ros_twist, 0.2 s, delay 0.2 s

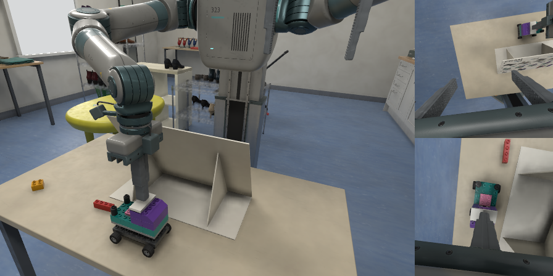R 679 -10 884, 0 0 -100, -100 -1 0, 0. L 551 286 1215, 0 0 -100, 0 -100 0, 128. Base. Camera 1050 301 1249, -84 -34 -42, -39 92 3

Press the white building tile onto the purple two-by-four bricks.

right_twist: {linear: {x: 0.000, y: 0.000, z: 0.000}, angular: {x: 0.00, y: 0.00, z: 0.00}}
right_gripper: {position: 0.000}
left_twist: {linear: {x: 0.000, y: 0.000, z: 0.000}, angular: {x: 0.00, y: 0.00, z: 0.00}}
left_gripper: {position: 0.128}
cmd_vel: {linear: {x: 0.000, y: 0.000}, angular: {z: 0.00}}
